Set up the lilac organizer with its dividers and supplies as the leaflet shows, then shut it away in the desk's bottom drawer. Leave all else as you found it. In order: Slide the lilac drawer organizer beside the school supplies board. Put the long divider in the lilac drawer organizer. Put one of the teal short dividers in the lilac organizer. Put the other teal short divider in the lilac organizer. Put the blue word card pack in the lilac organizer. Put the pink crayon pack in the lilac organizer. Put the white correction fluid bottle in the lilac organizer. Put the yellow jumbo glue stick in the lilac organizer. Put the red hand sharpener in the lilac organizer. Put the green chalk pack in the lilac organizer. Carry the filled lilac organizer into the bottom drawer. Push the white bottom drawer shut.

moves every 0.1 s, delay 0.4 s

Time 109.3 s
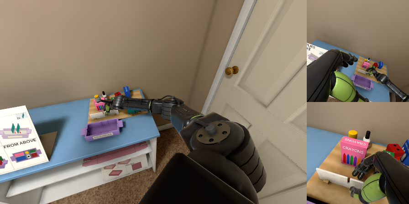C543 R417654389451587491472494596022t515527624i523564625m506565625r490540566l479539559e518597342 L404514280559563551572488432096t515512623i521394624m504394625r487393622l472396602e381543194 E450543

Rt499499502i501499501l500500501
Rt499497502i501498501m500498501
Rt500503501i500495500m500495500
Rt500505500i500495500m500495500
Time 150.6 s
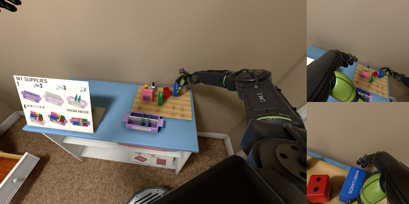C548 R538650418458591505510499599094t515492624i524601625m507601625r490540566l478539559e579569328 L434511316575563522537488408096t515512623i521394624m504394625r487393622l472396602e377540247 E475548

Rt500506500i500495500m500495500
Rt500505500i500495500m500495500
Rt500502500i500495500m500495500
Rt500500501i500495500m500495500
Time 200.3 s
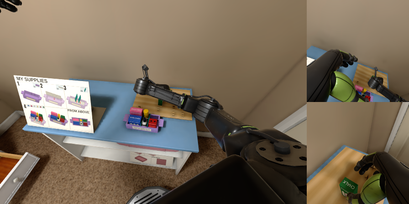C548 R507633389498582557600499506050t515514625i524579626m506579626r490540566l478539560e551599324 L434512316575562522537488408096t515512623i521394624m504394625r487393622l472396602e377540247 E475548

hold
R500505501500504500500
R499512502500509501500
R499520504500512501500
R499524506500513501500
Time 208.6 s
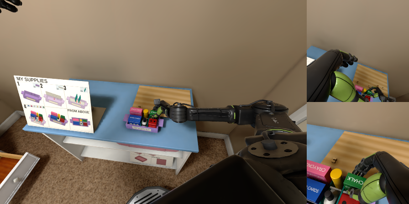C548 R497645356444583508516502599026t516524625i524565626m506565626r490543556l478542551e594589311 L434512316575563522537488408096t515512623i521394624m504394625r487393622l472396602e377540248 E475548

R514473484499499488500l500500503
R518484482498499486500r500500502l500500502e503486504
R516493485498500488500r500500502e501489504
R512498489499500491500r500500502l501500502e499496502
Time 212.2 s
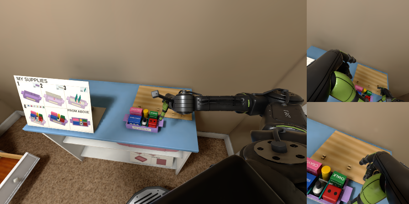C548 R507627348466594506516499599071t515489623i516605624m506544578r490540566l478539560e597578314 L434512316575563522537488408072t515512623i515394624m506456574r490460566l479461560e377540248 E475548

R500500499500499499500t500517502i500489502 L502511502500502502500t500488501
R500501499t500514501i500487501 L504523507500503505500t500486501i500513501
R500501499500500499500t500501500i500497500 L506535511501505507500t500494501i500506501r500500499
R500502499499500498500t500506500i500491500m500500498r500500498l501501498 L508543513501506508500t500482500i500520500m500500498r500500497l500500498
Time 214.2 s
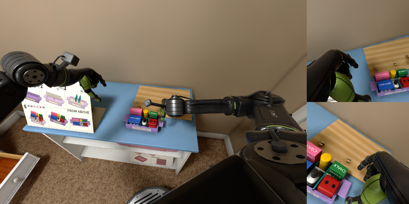C548 R507637348484599502510500600045t515506624i515588625m506544574r490540566l478539559e590584317 L446590340538593501500502400046t515495624i515412626m506456574r490460566l479460560e384572257 E475548

R499505498500499497500 L507541512501506508500e514510510
R499504499500499497500 L507541512501505508500e514509510
R499503499 L507540512501505508500
R499502499499500498500 L507540511501506508500
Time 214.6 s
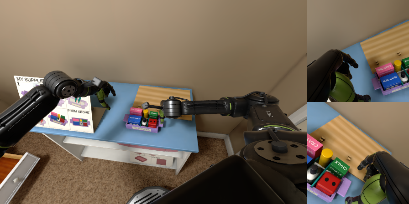C548 R507640348490600501507500600045t515505624i515588625m506544574r490540566l478539559e588585318 L449610346525597500490502401046t515495624i515412626m506456574r490460566l479460560e389579261 E475548

R500502499 L507539511501506508500
R499501499500499499500 L506534510502505507500
R499501498500499499500 L504525507501503505500
L502514503501502503500
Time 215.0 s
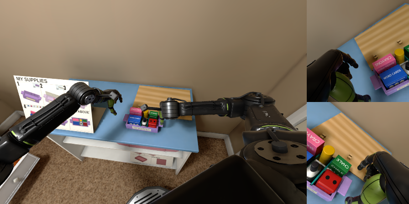C548 R507642348494600501506500600045t515505624i515588625m506544574r490540566l478539559e586586318 L452629352513599498481501402046t515495624i515412626m506456574r490460566l479460560e396584265 E475548

R500499498500500499500 L501505500
L500500499
R499499499
hold
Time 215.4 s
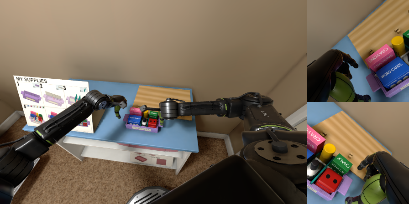C548 R507643348496600500505500600045t515505624i515588625m506544574r490540566l478539559e585587318 L454642356505600498474500403046t515495624i515412626m506456574r490460566l479460560e403588269 E475548

hold
hold
L500497498
hold
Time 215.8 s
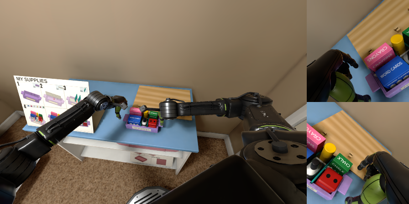C548 R507643348497600500505501600045t515505624i515588625m506544574r490540566l478539559e585587319 L454643357503600499473500404046t515495624i515412626m506456574r490460566l479460560e404589269 E475548

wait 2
R500504499501500500500 L500505499
R500511500501500501500 L502512499
R499517500501500501500 L503519498
R499520500501500501500 L503522499
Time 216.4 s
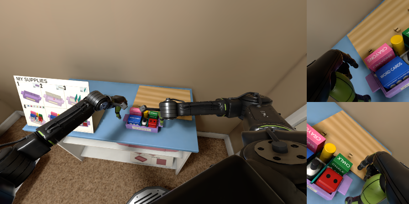C548 R507643348497600500505501600045t515505624i515588625m506544574r490540566l478539559e585587319 L454643356503600499474500404046t515495624i515412626m506456574r490460566l479460560e404589269 E475548

R499520499e497506498 L502522499500500500500
R500519499e497505499 L500520499
R500515499 L499517499
R500512499 L500513498
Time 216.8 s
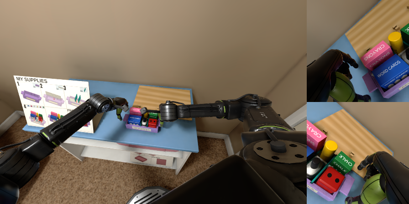C548 R507648348496600500506500600045t515505624i515588625m506544574r490540566l478539559e585589318 L455648356503600499473500404046t515495624i515412626m506456574r490460566l479460560e406591269 E475548

R500506498 L500506498
hold
hold
hold
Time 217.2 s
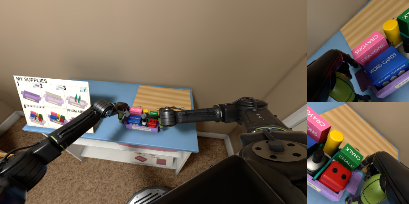C548 R507656348495600501505499600045t515505624i515588625m506544574r490540566l478539559e584592317 L455657357503600499473500404046t515495624i515412626m506456574r490460566l479460560e409595269 E475548

hold
hold
R499498500
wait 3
Rt500506500i499494500 Lt500494500i500503499
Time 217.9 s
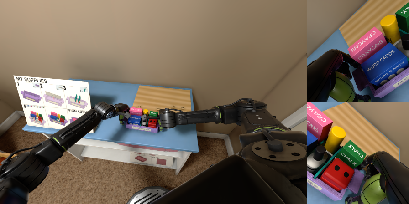C548 R507658348495600501505499600045t515505624i515588625m506544574r490540566l478539559e584592316 L455659356503600499473500404046t515495624i515412626m506456574r490460566l479460560e410596268 E475548

hold
Ri500494500 Lt500494500i500504500
Rt500504500i500494500 Lt500495500i500506500
Rt500504500i500495500
Ri500495500 Lt500497500i500505500
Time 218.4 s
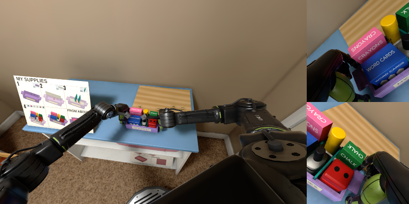C548 R507658348495600501505499600041t515508624i515585625m506544574r490540566l478539559e583592316 L455659356503600499473500404042t515492624i515414625m506456574r490460566l479460560e410596268 E475548

Rt500503500i500495500 Lt500497500i499500500
Rt500504500i501500500 Lt500497500
Ri501496500 Lt500496500
Rt501511499i501488499m500500497r500500498l501500498 Lt500496500
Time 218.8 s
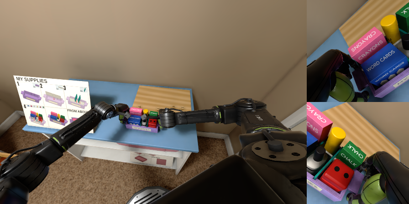C548 R507658348495600501505499600032t515513624i515578625m506544574r490540566l478539559e583592316 L455659356503600499473500404034t515486624i515419625m506456574r490460566l479460560e410596268 E475548

Rt502518497i502480496r500500497 Lt500496500
Rt502519497i502480496m500500497l501500497 Lt500498500i501504500
Rt501522496i502479495m500500497r500500497 Lt500491499i501512499m500500498r500500498l500500498
Rm500500497r500500497l501500498 Lt501483497i502519498m500500497r500500497
R500493499t501521496m500500497l500500498 L500494499t501480496i502520497m500500497l501500497
R500486499m500500497r500500497l500500498 L500487499t501479495i502521496m500500497r500500497e497492504
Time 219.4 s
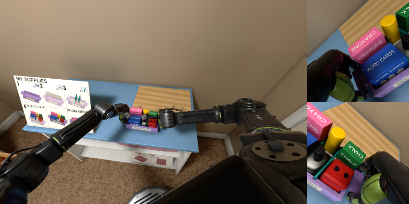C548 R507658348495600501505499600029t515516624i515575625m506544571r491540564l479539558e583592316 L455659356503600499473500404030t515482624i515419625m506456574r490460566l479460560e410596268 E475548

R499478499 L499478498m500500497r500500497l501499498
R497472498501499500500m500500497r499500497l500501498 L498472497500499500500m500500497r500500497l501500498
R492473498501496500500 L492473491500496500500m500500497r500500497l500500498
R484482499500492500500 L483481484500492500500
R477491499500489500500m500501498r500501499l500501499 L476491478500489500500m500500497r500499497l500500498
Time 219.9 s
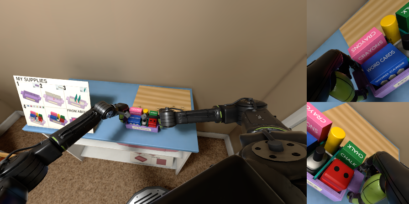C548 R507656348495600501505500600028t515516624i515575625m506544567r491540560l479539555e584591316 L455657356503600499474500404027t515481624i515422625m506456570r490460563l479460557e409595268 E475548

R474495499500488500500e486499509 L474496476500488500500
R474497499500487500500 L475497475500488500500m500500497r500499498l500499498
R474497499501487500500r500501499l500501499 L476497475499488499500
R473497498501487500500 L476497475499487499500m500499498r500499498
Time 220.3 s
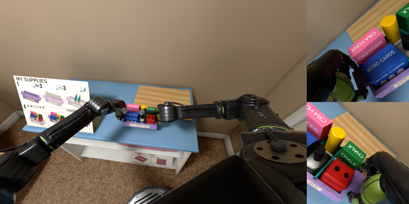C548 R503647348495600501499499600028t515516624i514575625m506544564r490540558l479540553e583589318 L451648353503600499480500402027t515481624i514422625m506456567r490460560l479460554e402592266 E475548

R473496498500487500500 L477497476500487500500l500499499e485500480
R472496499500488500500i503479495r500502499 L478498476500488500500e485499480
R471496499500488501500 L478498476500488500500r499499499
R472497498500488501500 L479498476499488500500
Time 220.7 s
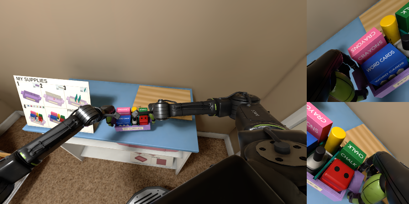C548 R493646348495600500480499598029t515516624i514575625m506545563r490541557l478541552e577589322 L441647343504600500498500400027t515481624i514422625m506456564r490459557l478459552e394594256 E475548

R473496498501488500500 L481497478499489500500
R478497498501490500500 L485497482500491500500
R484497498500493501500 L490497487500493500500
R491497499500496501500 L495498493500496500500
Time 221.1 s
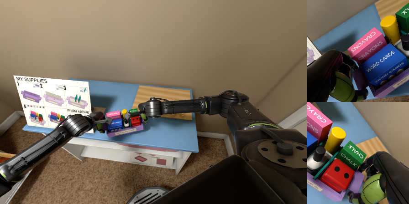C548 R481646348496600499462500593029t515516624i514575625m506545563r490543556l478542551e570590324 L431647333504600501518500402028t515481624i514422625m506455563r490458556l478458551e387595246 E475548

L498498497
hold
hold
hold
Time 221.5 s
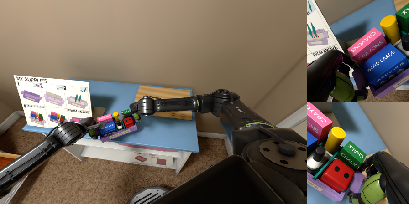C548 R471646347496600498449499586029t515516624i515575625m506545563r490543556l478542551e564591326 L424647325504600501532500405028t515481624i514422625m506455562r490458556l478458551e384595239 E475548

hold
R501499498 L502498499
hold
R501498499
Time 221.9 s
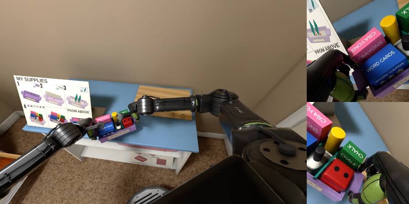C548 R470645347496600498448499585029t515516624i514575625m506545563r490543556l478542551e563591327 L423647325504600501533500406028t515481624i514422625m506455562r490458556l478458551e384595238 E475548

hold
hold
hold
B494504500
B482511500
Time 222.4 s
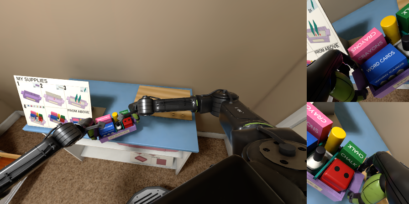C548 R470646347496600498448499585029t515516624i514575625m506545563r490543556l478542551e563591326 L424647325504600501533500406028t515481624i514422625m506455562r490458556l478458551e384595238 E475548

B470518500
B460524500
R499495493 B453529500
B450531500
B451530500
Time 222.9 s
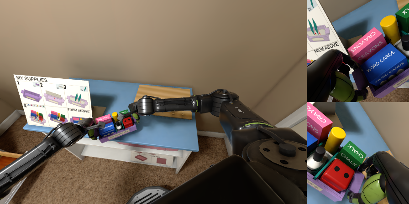C549 R470646346496600498448500585029t515516624i514575625m506545563r490543556l478542551e563591324 L424647323504600500533499406028t515481624i514422625m506455562r490457556l478458551e384595236 E475548

B455528500
L501499503 B462523500
B472517500
B485510500
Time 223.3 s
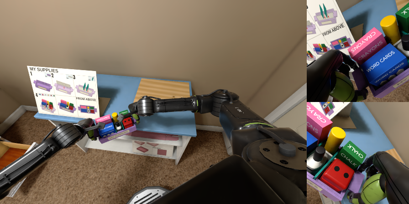C548 R470645347496600499448499585029t515516624i514575625m506545563r490543556l478542551e564591327 L424646324504600501533500406028t515481624i514422625m506455562r490457556l478458551e383595238 E475548

hold
B503503501
B507507502
B510512503
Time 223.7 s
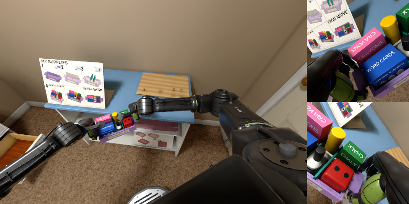C548 R470645349496600499448499585029t515516624i514575625m506545563r490543556l478542551e563591328 L423647326504600502533500406028t515481624i514422625m506455562r490457556l478458551e384596241 E475548

B512516504
B515521505
B518525505
B521528506
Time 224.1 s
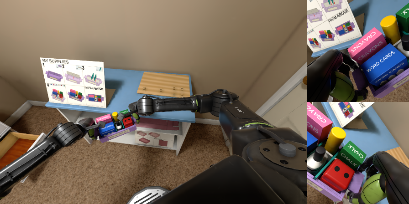C548 R470646348496600498448499585029t515516624i514575625m506545563r490543556l478542551e562591326 L423647325504600501533500406028t515481624i514422625m506455562r490458556l478458551e383595238 E475548

B524532507
B527536508
B530539509
B532542510
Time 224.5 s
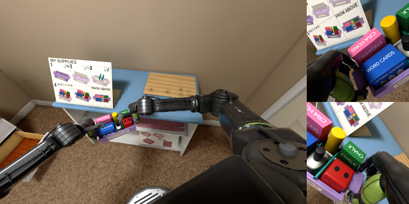C548 R470646347496600499448499585029t515516624i514575625m506545563r490543556l478542551e561591327 L423647325504600501533500406028t515481624i514422625m506455562r490458556l478458551e381595239 E475548

B534545511
B536548511
Lt503479495r500499500 B538550512
B539552512
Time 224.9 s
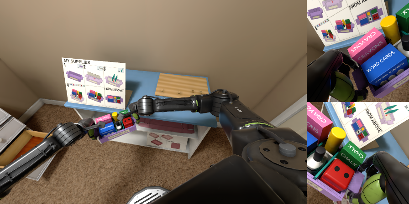C548 R470646348496600498448499585029t515516624i514575625m506545563r490543556l478542551e559591327 L423647325504600501533500406028t515481624i514422625m506455562r490458556l478458551e380595239 E475548

B541554512
B542556513
B543557514
B543558514
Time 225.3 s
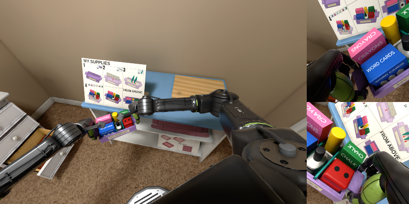C548 R470646347496600498448499585029t515516624i514575625m506545563r490543556l478542551e563591326 L423647325504600501533500406028t515481624i514422625m506455562r490457556l478458551e383595239 E475548

B544559513
B544560513
B545560514
B544559514
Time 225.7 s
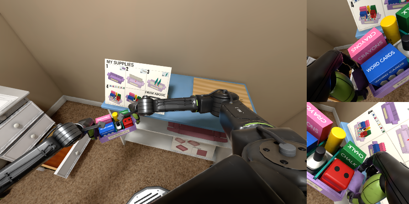C548 R470646347496600498448499585029t515516624i514575625m506545563r490543556l478542551e563591326 L423647325504600501533500406028t515481624i514422625m506455562r490457556l478458551e384595238 E475548

B544558513
B543558513
B542556513
B541555513
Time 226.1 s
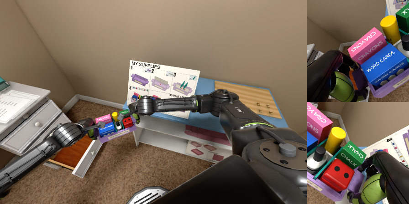C548 R470646347496600498448499585029t515516624i514575625m506545563r490543556l478542551e563591326 L423647325504600501533500406028t515481624i514422625m506455562r490457556l478458551e384595238 E475548

B540553512
B538551512
B536548511
B534546511
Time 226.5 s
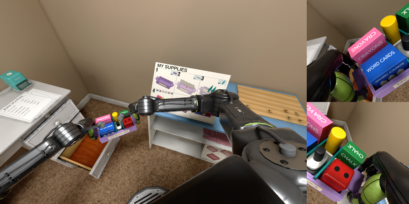C548 R471646347496600498448499585029t515516624i514575625m506545563r490543556l478542551e564591326 L424647324504600501533500406028t515481624i514422625m506455562r490457556l478458551e384595238 E475548

B533543510
B530540509
B527536508
B525533508
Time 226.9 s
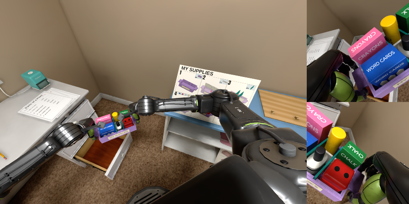C548 R471646347496600498448499585029t515516624i514575625m506545563r490543556l478542551e564591326 L424647324504600501533500406028t515481624i514422625m506455562r490457556l478458551e384595238 E475548

B523529507
B520526506
B516522505
B513518504
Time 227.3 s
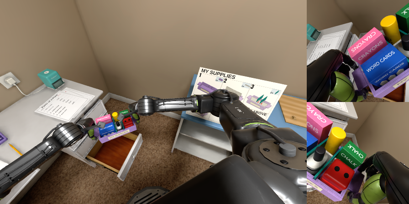C548 R471646347496600498448499585029t515516624i514575625m506545563r490543556l478542551e562591327 L424647324504600501533500406028t515481624i514422625m506455562r490457556l478458551e382595238 E475548

B510513503
B507509502
Rt500521496 B504504501
hold
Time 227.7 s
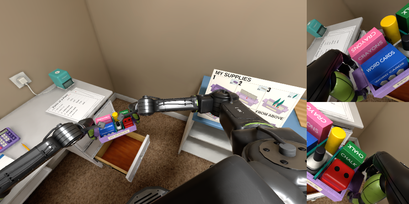C548 R471646347496600498448499585029t515516624i514575625m506545563r490543556l478542551e563591326 L424647324504600501533500406028t515481624i514422625m506455562r490457556l478458551e383595238 E475548

hold
hold
hold
hold
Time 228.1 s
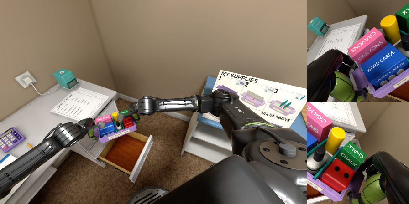C548 R471646347496600499448499585029t515516624i514575625m506545563r490543556l478542551e564591326 L424647324504600501533500406028t515481624i514422625m506455562r490457556l478458551e385595238 E475548

E502501
E519511
E548529
E577548
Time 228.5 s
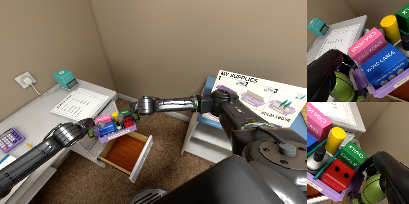C548 R470646347496600499448499585029t514516624i514575625m506545563r490543556l478542551e563591326 L423647325504600501533500406028t515481624i514422625m506455562r490457556l478458551e383595238 E475548

E592557
E585553
E557536
hold
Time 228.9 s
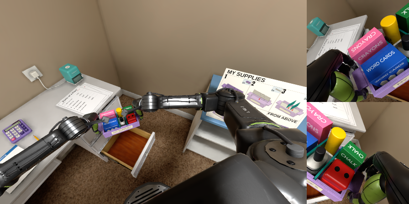C551 R479645349496600499454499589029t514516624i514575625m506545563r490543556l478542551e570590322 L430646330504600501526500403028t515481624i514422625m506455562r490457556l478458551e385595247 E479551

hold
hold
hold
hold
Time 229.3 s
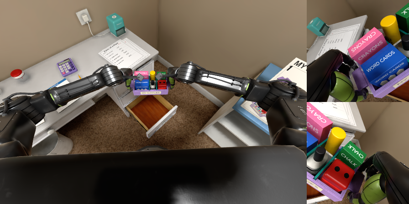C563 R521641351495600500488499599029t514516624i514575625m506545563r490543556l478542551e597586294 L469642350504600500491500400028t515481624i514422625m506455562r490457556l478458551e397591288 E499563

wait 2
R500499499 L500499499
R500502499e500504501 L500502499e501504501
R500506499e500508501 L500506499e501508501
R500509498e500511501 L500509498e501511501
R500511499e500514501 L500510499e501513501
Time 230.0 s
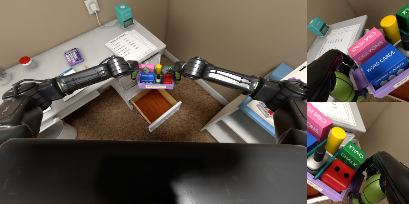C565 R526641351496600501492499600029t514516624i514575625m506545563r490543556l478542551e599586290 L474642351504600499487500401028t515481624i514422625m506455562r490457556l478458551e399590292 E501565

R500514499e499517501 L500514499e501517501
R500517499e499520501 L500517499e501519501
R500520499e499521500 L500521499e501521500
R500523499e499522500 L500524499e501522500
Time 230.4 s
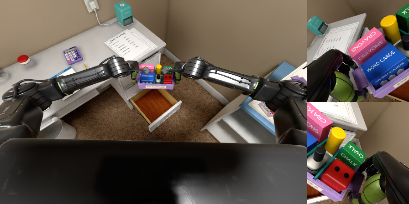C565 R526641351496600501492499600029t514516624i514575625m506545563r490543556l478542551e599585290 L474642351504600499487500401028t515481624i514422625m506455562r490457556l478458551e399590292 E501565

R500523499e499523500 L500523499t501480496e501522500
R499521498e499522500 L500521499e501522500
R499518499t502521496e499520501 L500518499e501521500
R500517499e500520501 L500517499e500520501
